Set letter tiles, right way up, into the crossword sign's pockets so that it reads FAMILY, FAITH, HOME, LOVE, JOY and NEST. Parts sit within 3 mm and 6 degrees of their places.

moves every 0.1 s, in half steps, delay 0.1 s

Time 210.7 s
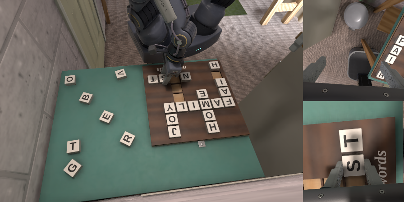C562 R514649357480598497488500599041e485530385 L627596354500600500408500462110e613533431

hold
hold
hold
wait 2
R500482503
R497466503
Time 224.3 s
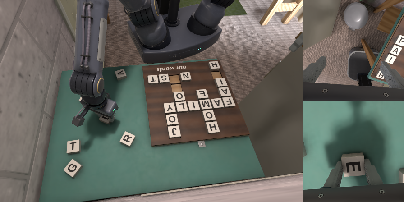C562 R457652312500600500407500537041e468542370 L627596353500600500408500462110e613533431

hold
R503498503
hold
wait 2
R500478503
R503456503500498500500
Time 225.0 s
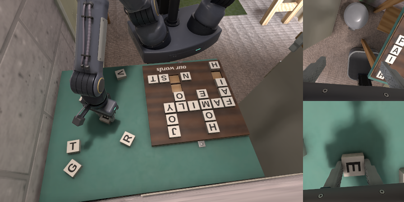C562 R458651312500600500407500537041e469541371 L626596353500600500408500462110e613533431

R510444510500490500500
R525446518500478500500
R546456534500462500500
R567464546500444500500
R574480553500436500500
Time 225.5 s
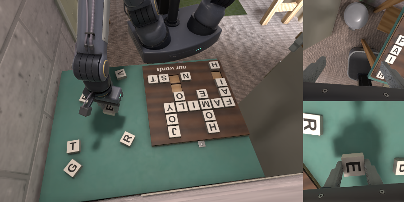C562 R466639318500600500401500511041e469535383 L627596354500600500408500462110e613533431

R580492556500432500500
R580498556500432500500
R581498558502430499500
R581498558502430499500
R581500558500430500500
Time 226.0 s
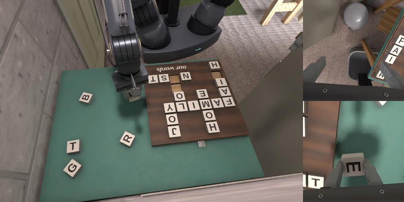C562 R488638332500600500413500450041e469531392 L627596354500600500408500462110e613533431

R580500556499432498500
R579498554502432499500
R580498556502432499500
R581500558500432500500
R578500557500432500500
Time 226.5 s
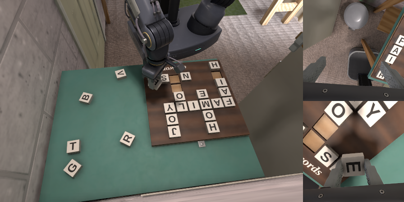C562 R509638347500600500459500409041e470530394 L627596354500600500408500462110e613533431

R577502556502432499500
R570510551502438499500
R562518544500446497500
R543524530499464498500
R522528518500480500500
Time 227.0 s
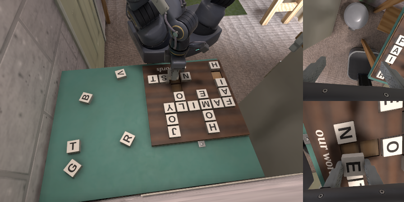C562 R526641358500600500509500400041e476530388 L627596354500600500408500462110e613533431

R509530508
R503526503
R498514501
hold
R498498501
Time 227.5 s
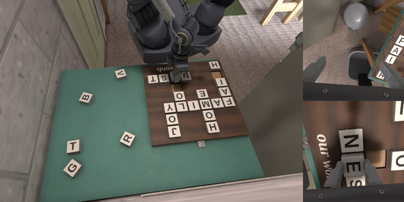C562 R527647359500600500512500401041e479532384 L627596354500600500408500462110e613533431

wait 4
R498500501
hold
hold
R500498500
hold
R498500501
R500504503
R500510503
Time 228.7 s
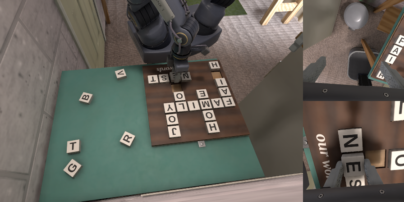C562 R527647358500600500512500401041e479532384 L627596354500600500408500462110e613533431

R500514500
R498512501
hold
hold
hold
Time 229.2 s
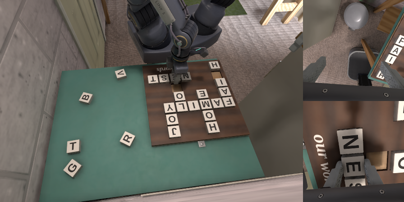C562 R527649359500600500512500401041e480532382 L627596354500600500408500462110e613533431

R498500501500500500512
hold
hold
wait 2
R501498502
hold
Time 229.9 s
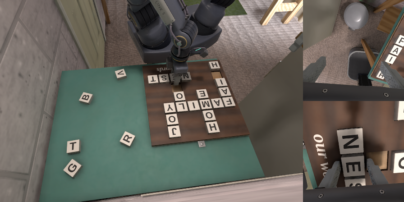C562 R527649359500600500512500401053e480532382 L627596354500600500408500462110e613533431

hold
hold
R498482501
R496464501
R480460504500498500500
R458466506500496500500
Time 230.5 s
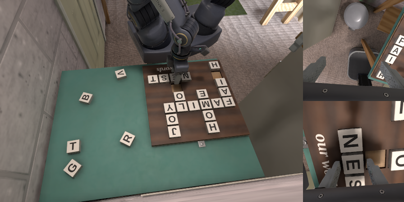C562 R526645358500600500512500401053e476531387 L627596354500600500408500462110e613533431

R420474509500490500500
R388480512500486500500
R371490516500486500500
R363496517500484500500
R359500515500484500500
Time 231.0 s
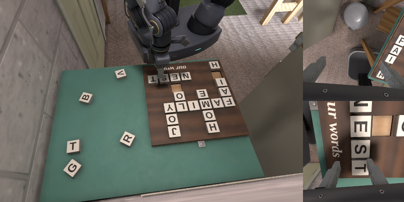C562 R501640361500600500522500402053e464529410 L627596354500600500408500462110e613533431

R367504514500484500500
R374512513501484502500
R390520511500486503500
R424530508500492503500
R455534506500496503500
